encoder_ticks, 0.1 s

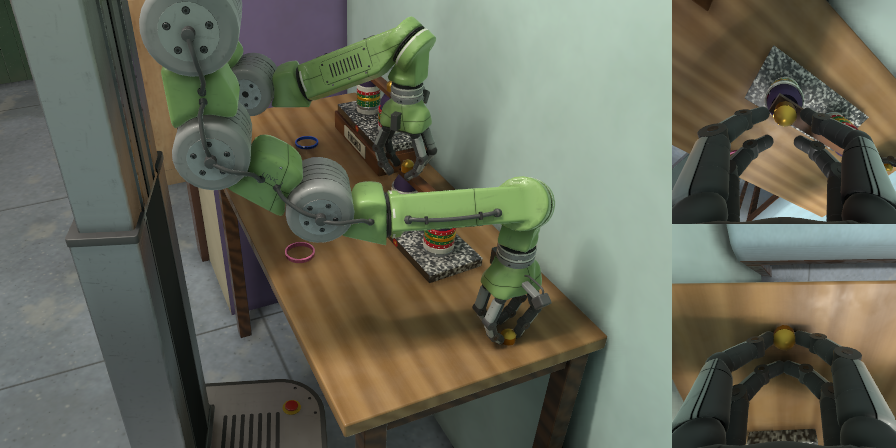R joints 0 1 40 50 144 112 -55, 531 -196 816, 0 0 -100, -95 -32 0, 18, tips 18 -16 147, 18 18 147, -18 5 142, -18 -6 143. L joints -12 -34 70 78 119 149 -86, 403 131 946, 0 0 -100, 81 -59 0, 34, tips 18 25 147, 18 -24 147, -18 -20 146, -18 20 146. Torso joints 779. Base. Camera 202 -999 1617, 5 82 -58, 100 -7 -2
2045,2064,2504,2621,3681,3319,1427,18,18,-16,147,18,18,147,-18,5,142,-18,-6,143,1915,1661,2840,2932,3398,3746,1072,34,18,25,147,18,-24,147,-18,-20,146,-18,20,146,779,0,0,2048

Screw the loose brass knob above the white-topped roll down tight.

2045,2062,2506,2622,3679,3322,1425,3,18,2,139,18,-8,135,-18,-7,136,-18,6,137,1911,1692,2826,2922,3384,3764,1391,33,18,24,146,18,-24,147,-18,-24,146,-18,23,146,778,0,0,2048
